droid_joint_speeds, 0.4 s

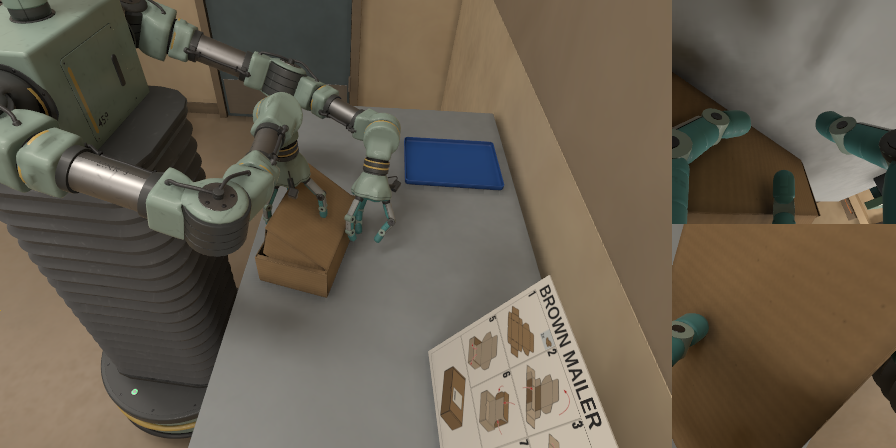R joints 75 11 -88 102 -147 114 63, 443 19 128, 8 -1 -100, -98 17 -8, 120, tips 0 -68 146, 59 34 147, -59 34 147. L joints 65 12 -69 47 -115 88 -11, 604 28 55, -9 -49 -87, 98 -18 0, 55, tips 0 35 147, 31 -18 147, -30 -18 147. Torso joints 430. Base. Camera 632 -672 802, -9 69 -72, 99 14 0

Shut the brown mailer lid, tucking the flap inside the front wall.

[0.04, -0.01, -0.14, 0.11, 0.00, -0.08, 0.20, 0.26, 0.000, 0.000, 0.000, 0.000, 0.000, 0.000, 0.002, -0.004, 0.000, 0.00, 0.00, 0.00, 0.00, 0.00, 0.00, 0.00, 0.61, 0.000, 0.000, 0.000, -0.002, 0.002, 0.000, 0.000, 0.000, 0.000, -0.002, 0.000, 0.000, 0.000]
